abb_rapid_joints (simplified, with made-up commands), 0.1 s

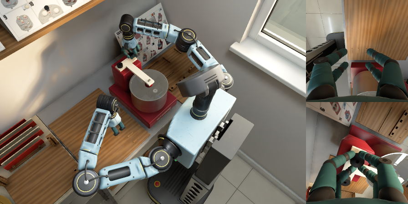R joints 103 22 -91 55 98 -102 -166, 590 -177 287, -4 -2 -100, -94 -33 4, 6, tips 19 -11 130, 19 11 129, -19 9 129, -19 -8 129. L joints 109 65 -91 129 -74 97 61, 359 209 269, 0 0 -100, 100 -9 0, 43, tips 19 30 131, 19 -29 131, -19 -29 131, -19 29 131. Torso joints 750. Base. Camera -90 482 1311, 32 -41 -85, -78 -63 1
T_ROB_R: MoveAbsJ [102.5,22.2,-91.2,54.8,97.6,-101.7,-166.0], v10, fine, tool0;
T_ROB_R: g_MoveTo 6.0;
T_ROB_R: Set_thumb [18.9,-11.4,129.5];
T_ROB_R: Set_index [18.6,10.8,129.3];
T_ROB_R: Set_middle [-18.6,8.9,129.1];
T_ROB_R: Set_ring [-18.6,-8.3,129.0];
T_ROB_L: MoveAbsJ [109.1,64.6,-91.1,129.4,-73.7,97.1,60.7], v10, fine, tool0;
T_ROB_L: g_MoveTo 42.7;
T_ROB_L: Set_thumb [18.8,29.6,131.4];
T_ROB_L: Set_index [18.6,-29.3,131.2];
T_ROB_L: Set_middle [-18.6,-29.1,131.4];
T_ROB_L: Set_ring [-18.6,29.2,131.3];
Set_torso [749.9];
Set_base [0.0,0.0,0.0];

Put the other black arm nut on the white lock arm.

T_ROB_R: MoveAbsJ [102.0,22.4,-91.2,55.4,97.4,-101.2,-165.7], v30, fine, tool0;
T_ROB_R: g_MoveTo 0.0;
T_ROB_R: Set_thumb [17.8,2.7,123.4];
T_ROB_R: Set_index [20.6,-11.5,116.4];
T_ROB_R: Set_middle [-16.6,-7.1,121.1];
T_ROB_R: Set_ring [-16.6,7.8,120.9];
T_ROB_L: g_MoveTo 42.4;
T_ROB_L: Set_thumb [18.8,30.2,131.3];
T_ROB_L: Set_index [18.6,-29.8,131.7];
T_ROB_L: Set_middle [-18.6,-29.0,131.5];
T_ROB_L: Set_ring [-18.6,29.1,131.4];
